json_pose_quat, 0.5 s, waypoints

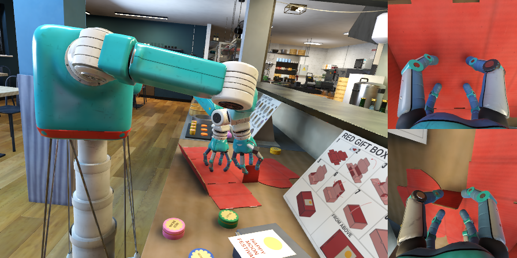R 555 -151 831, 35 -1 -94, -65 72 -25, 48, tips 0 -31 123, 31 0 123, 0 30 123, -30 0 123. L 486 -15 775, 0 0 -100, 73 69 0, 69, tips 0 41 123, 42 0 123, 0 -41 123, -41 0 123. Base. Camera 87 -877 1180, 30 92 -26, 95 -29 10
{"right": {"position": [0.555, -0.151, 0.831], "rotation": [0.162, -0.370, 0.912, -0.070], "gripper": 0.048, "thumb": [0.000, -0.031, 0.123], "index": [0.031, 0.000, 0.123], "middle": [0.000, 0.030, 0.123], "ring": [-0.030, 0.000, 0.123]}, "left": {"position": [0.486, -0.015, 0.775], "rotation": [0.002, 0.395, 0.919, -0.001], "gripper": 0.069, "thumb": [0.000, 0.041, 0.123], "index": [0.042, 0.000, 0.123], "middle": [0.000, -0.041, 0.123], "ring": [-0.041, 0.000, 0.123]}, "base": [0.000, 0.000, 0.000]}

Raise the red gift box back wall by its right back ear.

{"right": {"position": [0.556, -0.148, 0.810], "rotation": [0.162, -0.371, 0.912, -0.069], "middle": [0.000, 0.031, 0.123]}, "left": {"position": [0.484, -0.013, 0.757], "rotation": [0.006, 0.395, 0.919, 0.004], "gripper": 0.065, "thumb": [0.000, 0.042, 0.124], "index": [0.044, 0.000, 0.125], "middle": [0.000, -0.037, 0.124], "ring": [-0.046, 0.000, 0.123]}, "base": [0.000, 0.000, 0.001]}
